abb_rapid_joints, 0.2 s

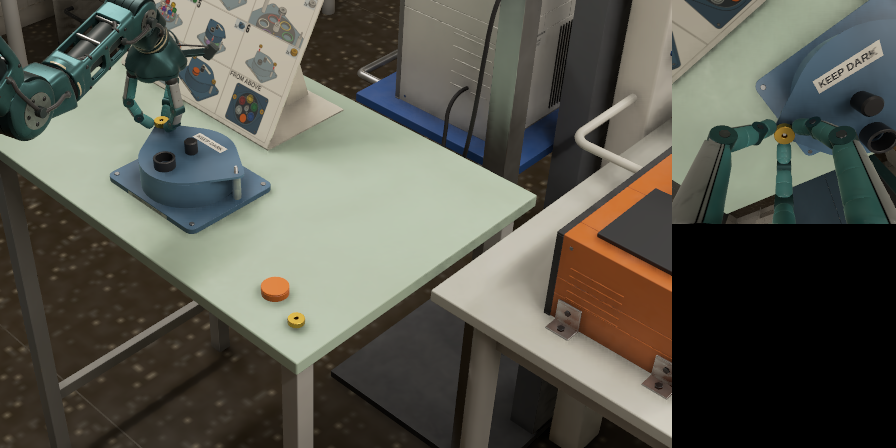R joints -30 20 81 9 -62 167, 491 257 957, 0 0 -100, -75 -67 0, 23, tips 0 -19 152, 18 10 152, -17 10 152. Torso joints 843. Base. Camera -87 -1269 1979, 41 68 -61, 86 -51 1
MoveAbsJ [-30.3,20.5,81.1,8.6,-62.5,167.3], vmax, fine, tool0;
g_MoveTo 23.2;
Set_thumb [0.0,-19.3,151.9];
Set_index [17.7,10.2,152.2];
Set_middle [-17.3,10.0,152.3];
Set_torso [843.2];
Set_base [0.0,0.0,0.0];

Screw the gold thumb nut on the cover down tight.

MoveAbsJ [-27.1,22.2,78.0,23.4,-67.6,143.2], vmax, fine, tool0;
g_MoveTo 28.2;
Set_thumb [0.0,-22.8,151.9];
Set_index [20.6,12.2,152.2];
Set_middle [-20.3,12.0,152.3];
